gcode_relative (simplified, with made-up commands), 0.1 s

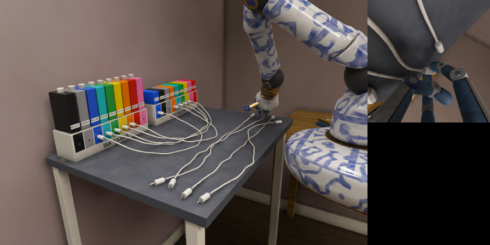R 420 -282 27, 32 -65 -69, 31 -61 72, 20, tips 0 28 102, 13 4 148, -12 3 148. Base. Camera 36 803 352, 57 -76 -31, -81 -59 -4

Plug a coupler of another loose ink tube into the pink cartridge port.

G91 G1 X11.7 Y1.4 Z15.3 A0.7 B0.0 C3.6 S4.6
